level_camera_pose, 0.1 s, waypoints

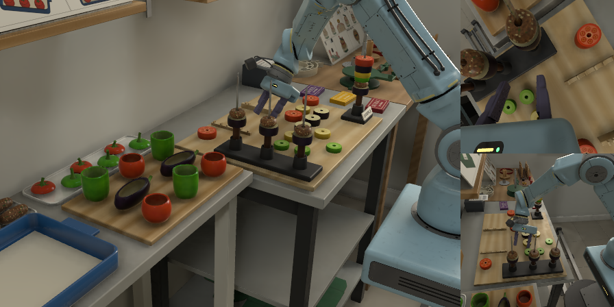R 87 524 1308, -48 80 -36, -60 0 80, 47. Camera 636, 1 45 90, 100 -2 0
R522631577452580464440500580047

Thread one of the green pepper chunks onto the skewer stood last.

R535640580446579471453501589047
